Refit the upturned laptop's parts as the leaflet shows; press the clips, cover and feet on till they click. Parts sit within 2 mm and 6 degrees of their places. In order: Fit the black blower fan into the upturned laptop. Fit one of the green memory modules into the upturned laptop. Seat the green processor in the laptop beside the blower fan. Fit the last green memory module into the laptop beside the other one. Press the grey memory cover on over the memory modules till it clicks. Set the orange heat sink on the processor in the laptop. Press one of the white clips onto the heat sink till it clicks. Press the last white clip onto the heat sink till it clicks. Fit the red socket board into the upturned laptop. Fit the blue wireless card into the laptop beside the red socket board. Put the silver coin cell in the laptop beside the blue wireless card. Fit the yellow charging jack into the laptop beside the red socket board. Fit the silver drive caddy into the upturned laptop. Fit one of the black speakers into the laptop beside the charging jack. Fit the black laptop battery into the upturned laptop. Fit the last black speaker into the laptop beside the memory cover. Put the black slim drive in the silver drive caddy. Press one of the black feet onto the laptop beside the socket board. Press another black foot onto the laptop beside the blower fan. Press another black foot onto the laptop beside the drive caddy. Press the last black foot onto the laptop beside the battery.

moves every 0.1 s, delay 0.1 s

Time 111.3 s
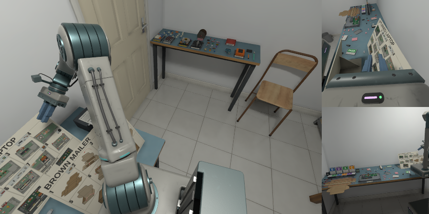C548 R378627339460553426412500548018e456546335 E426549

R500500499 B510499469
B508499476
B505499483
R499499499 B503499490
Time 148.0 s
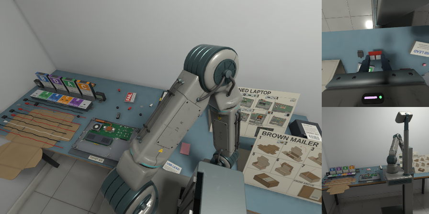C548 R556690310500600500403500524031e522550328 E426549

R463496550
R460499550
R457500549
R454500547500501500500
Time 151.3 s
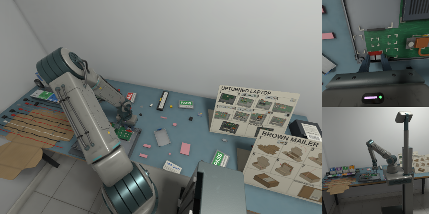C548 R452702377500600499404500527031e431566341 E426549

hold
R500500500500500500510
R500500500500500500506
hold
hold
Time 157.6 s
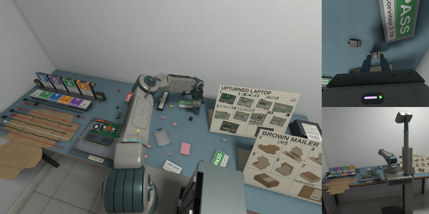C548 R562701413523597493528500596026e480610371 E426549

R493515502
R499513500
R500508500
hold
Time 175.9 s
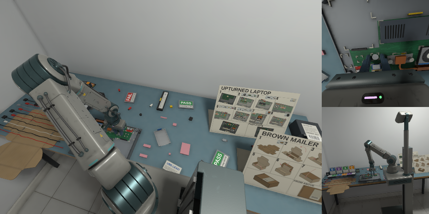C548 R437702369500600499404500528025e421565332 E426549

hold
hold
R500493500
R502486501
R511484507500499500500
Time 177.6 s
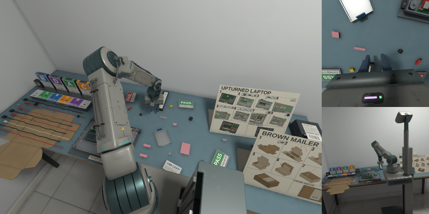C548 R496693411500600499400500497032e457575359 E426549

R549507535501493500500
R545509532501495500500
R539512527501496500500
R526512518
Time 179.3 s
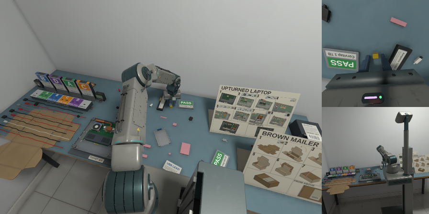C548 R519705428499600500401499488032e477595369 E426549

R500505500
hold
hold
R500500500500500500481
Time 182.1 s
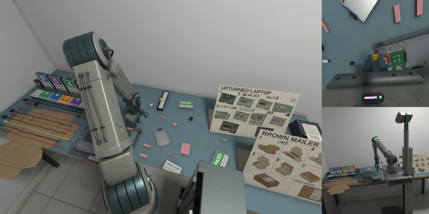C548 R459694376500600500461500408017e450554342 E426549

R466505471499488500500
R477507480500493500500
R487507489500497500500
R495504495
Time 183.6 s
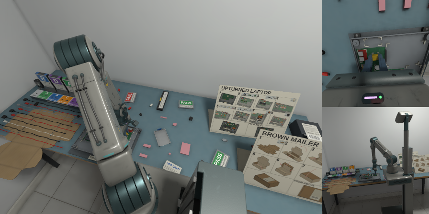C548 R448700366500600499473499404017e447557343 E426549

R500503500500500500500
hold
hold
hold
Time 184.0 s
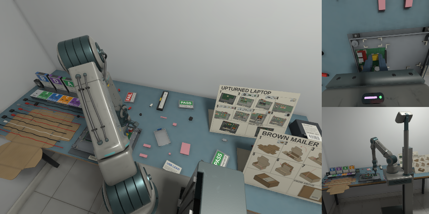C548 R448701366500600500473500404017e447557343 E426549

R500500500
hold
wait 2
R500500500500500500510
R500500500500500500506
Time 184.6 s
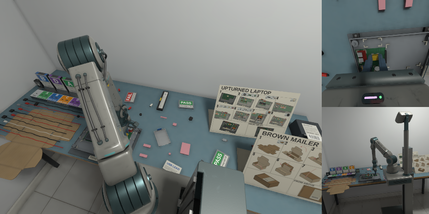C548 R448701366500600500473500404017e447557343 E426549

hold
hold
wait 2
R500493500
R502485500
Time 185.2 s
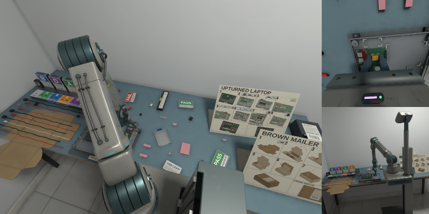C548 R448700366500600500473500404023e447556342 E426549

R512482499500504500500
R525483499500510500500
R541486500499519500500
R551490500500526500540
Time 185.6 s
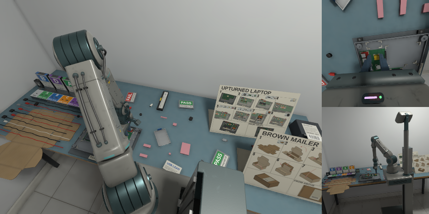C548 R456693366500600500463500407023e453550339 E426549

R555494499500531500540
R554497499500534500540
R554502499499534500534e527503509
R554505498499533500500e527507512
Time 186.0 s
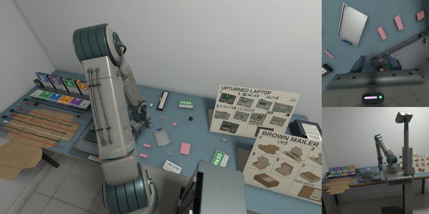C548 R479691366500600500425500434079e467549342 E426549

R551508499500527500500e528509513
R543510499500521500500e528510512
R529512499500512500500
R515510500500505499500
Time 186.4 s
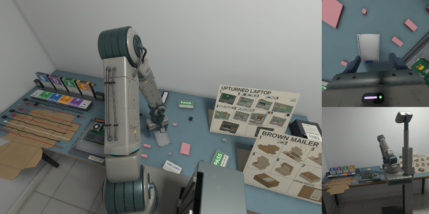C548 R499695366499600499406499467090e479554347 E426549

R506506500500502499500
hold
hold
hold
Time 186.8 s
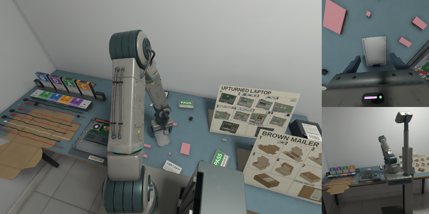C548 R502697366500600499405500470090e480555348 E426549

hold
R500506500
R501512500
R501517500
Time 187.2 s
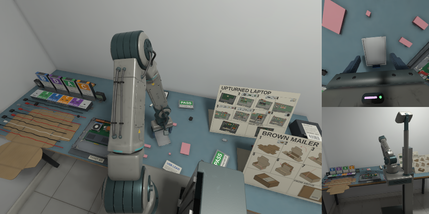C548 R502701366500600499405500469090e482557349 E426549

R501518499
R500515499
R500509500
R500504500
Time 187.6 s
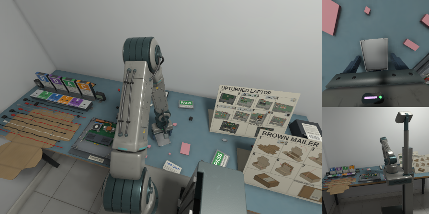C548 R502706365500600499405500469090e488561352 E426549

R500501500
hold
R500500500500500500481
hold
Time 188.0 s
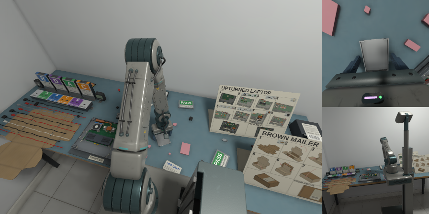C548 R502706366500600499405500469075e488562353 E426549

hold
hold
R500500500500500500494
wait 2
R500491500
R498483499500499500500
R491480496500493500500
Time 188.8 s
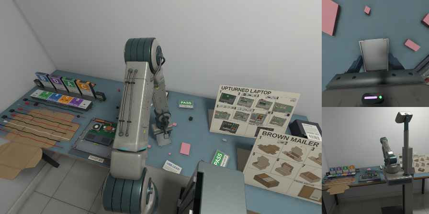C548 R502704366500600499405500469075e485559351 E426549

R482481494500486500500
R474485492500477500500
R468489489500469500500
R469493489500465500500
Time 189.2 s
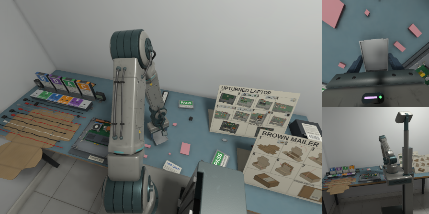C548 R493697363500600500416500445075e479552345 E426549

R471495491500464500500
R473497492500465500500
R474498492500465500500
R475499492500465500500
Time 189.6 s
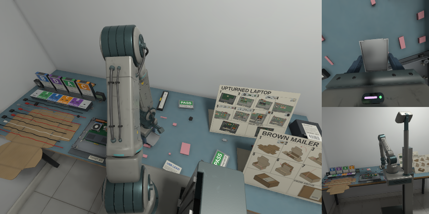C548 R480695358500600500463500407075e475549342 E426549

R476499492500465500500
R476499492500465500500
R476500492500465500500
R476500492500465500500
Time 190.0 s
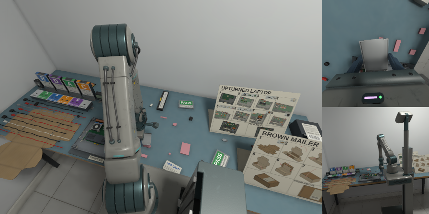C548 R470694355500600500509500400075e469548341 E426549

R476500492500465500500
R475500492500464500500
R474501491500464500500
R472501491500465500500
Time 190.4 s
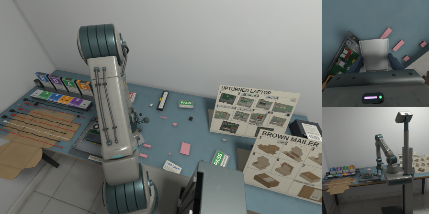C548 R460694351500600500559500420075e461548339 E426549

R471501490500466500500
R471501490500469500500
R472502490500473500500
R477503493500480500500
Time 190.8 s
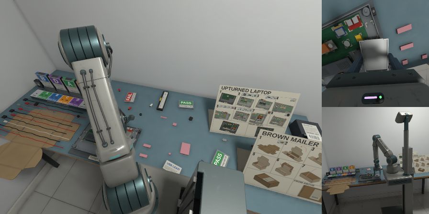C548 R448695347500600500591500457075e451549336 E426549

R484503495500488500500
R492502497500494501500
hold
hold
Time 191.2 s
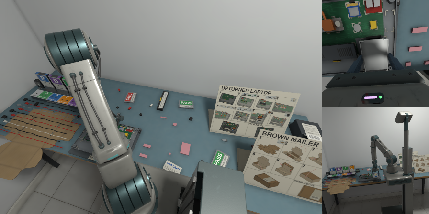C548 R442696345500600500596500473075e447550336 E426549

hold
hold
hold
hold
R500505500499500499500
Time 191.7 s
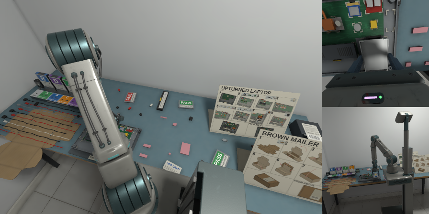C548 R442696345500600500596500473075e448550336 E426549

R500510500
R499511500500501499500
R500510499
R500508499
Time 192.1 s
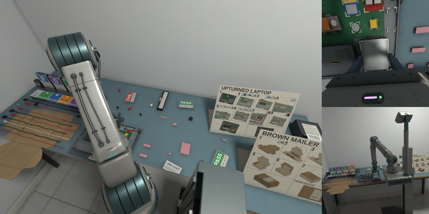C548 R442701345501600499596499472075e444554339 E426549

R500506500
hold
hold
hold
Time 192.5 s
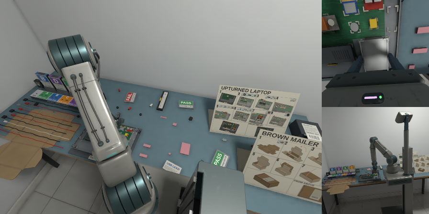C548 R442701345501600499596499472075e444555339 E426549

R500500500
R500497500500500500500
R500497500501499499500
R500498501503499499500
R500501501
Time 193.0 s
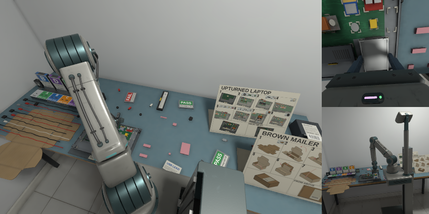C548 R442701345502600501596499473075e442554338 E426549

R500502500
R500503500
R500503500
R500502500
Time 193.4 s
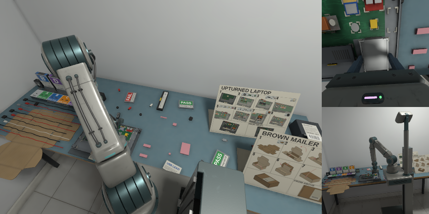C548 R442702345502600502596499473075e441555338 E426549

hold
hold
R500500500500500500510
R500500500500500500506
hold
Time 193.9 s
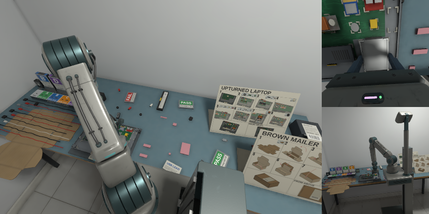C548 R442702345502600502596499473084e441555338 E426549

hold
hold
hold
R500492500
R503484500500501500500
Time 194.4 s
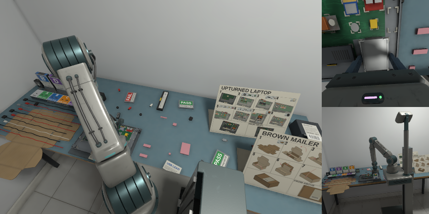C548 R442701345502600502596499473081e442554337 E426549

R515483502500504500500
R529487505500508500500
R546490508500515500500
R559491507499522500479
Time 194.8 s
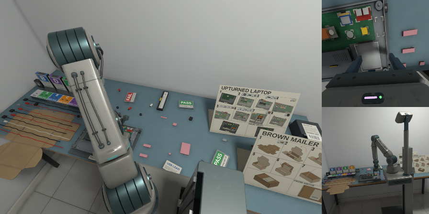C548 R454695347502600502592499461081e454548337 E426549

R565493505499528500500
R566495502500532500500
R564496499500535500500
R563497496500536501500
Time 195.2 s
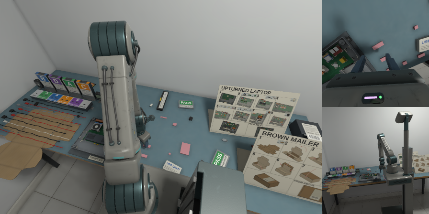C548 R481692349502600500564499424060e478546339 E426549

R562499493500537501500
R560500491500537500500
R558500488500537500500
R558501486500537500500
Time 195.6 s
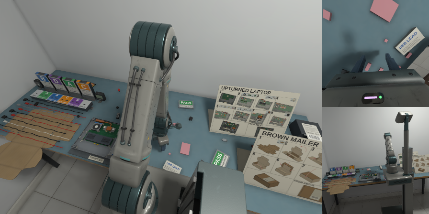C548 R507692345501600500514500401060e502546334 E426549

R560502481500537500500
R560504478500536500500
R559505475500534501500e542507478
R557507473500531500500
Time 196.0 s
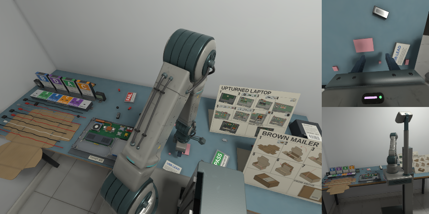C548 R533693336499600499460499408060e521548325 E426549

R552510472500525500500
R544511474500518500500
R530511481500511500500
R516511489500506499500
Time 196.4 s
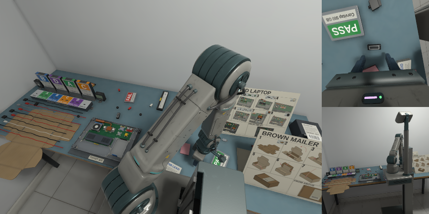C548 R551698326498600500435499424060e535553317 E426549

R506507496
hold
hold
hold
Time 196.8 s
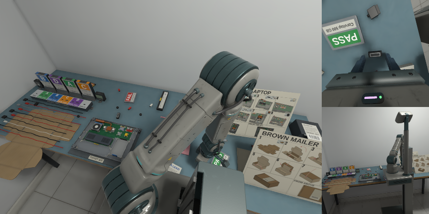C548 R553700325499600500434499425060e537555317 E426549

hold
R501506501
R501513501500499501500
R500514501
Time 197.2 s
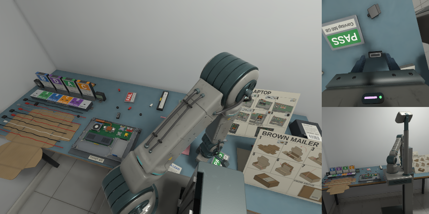C548 R554703325499600500434499425060e539557317 E426549

R500511500500500500500
hold
R500502500
R500500500
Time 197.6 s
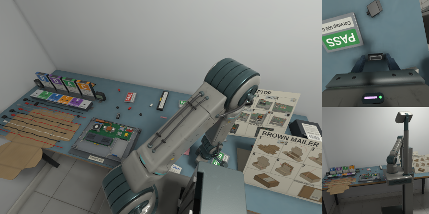C548 R553706325499600500434499425060e541560318 E426549

R499500500500500500481
hold
R500500500
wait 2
R500500500500500500494
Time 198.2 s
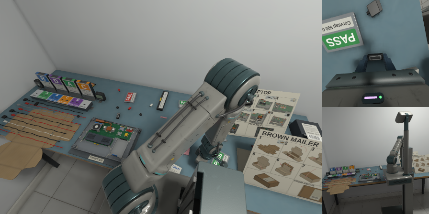C548 R553706325499600500434499425045e541560318 E426549

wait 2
R500491500
R498483501
R489480504500499500500
R477481509500498500500
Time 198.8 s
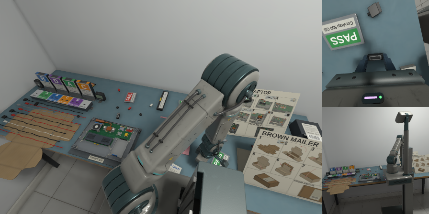C548 R550699326499600500435499424045e537555317 E426549

R462484517500496500500
R449488523500494500500
R442492525500493500500
R441494525500492500500
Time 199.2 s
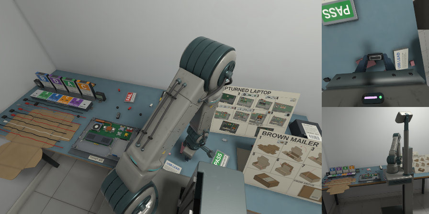C548 R531694334500600500441500419045e522548325 E426549

R441496525500491500500
R441497525500491501500
R441499525500491501500
R441500525500490500500
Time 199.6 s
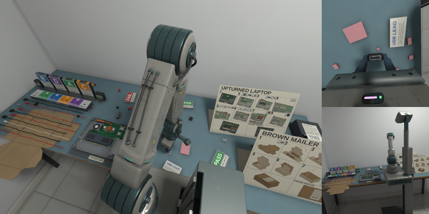C548 R506693345500600499452499412045e502547335 E426549

R441500525500490500500
R441501525500491500500
R441502525500492500500
R442503524500492501500e445507506
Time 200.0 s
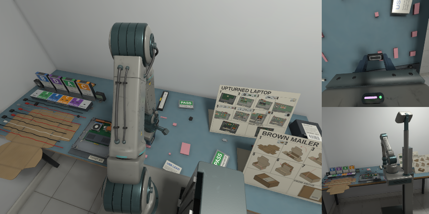C548 R481693355500600499465499406045e477548341 E426549

R447504522500493501500
R454505519501495500500
R468506514501497500500
R481506508
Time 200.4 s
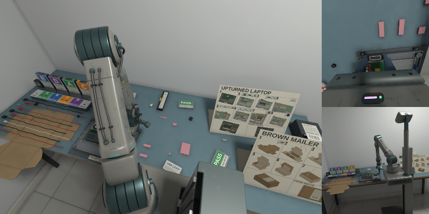C548 R461696363500600499472500404045e459552342 E426549

R492504504
hold
hold
hold
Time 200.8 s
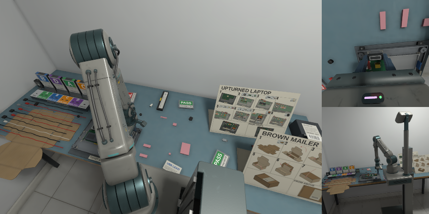C548 R459697364500600500472500404045e457553343 E426549

hold
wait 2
R500506499500499500500
R500511499
R500511500
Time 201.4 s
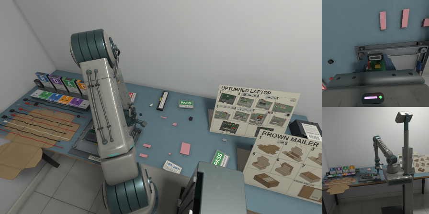C548 R459698364500600500473500404045e458554345 E426549

R500508500
hold
hold
hold
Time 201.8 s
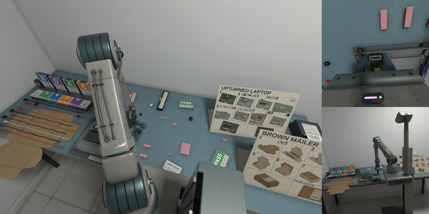C548 R459701364500600500473500404045e458556346 E426549

R500501500500500500510
R500501500500500500506
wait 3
R500500500
hold
hold
R500492500
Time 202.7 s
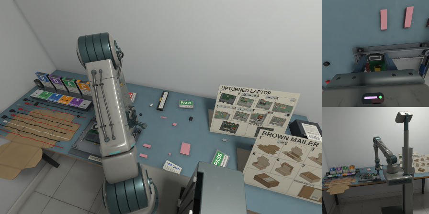C548 R459701364500600500473500404051e458556346 E426549

R501485501
R504483506499502500500
R509485515499506500500
R517487530500512500500
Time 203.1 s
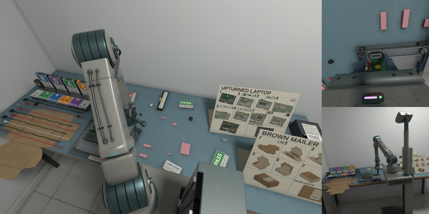C548 R460696366500600499471499404051e457552342 E426549

R524490541500519500509
R529493548500526500500
R530495551500530499500
R530497550500532499500
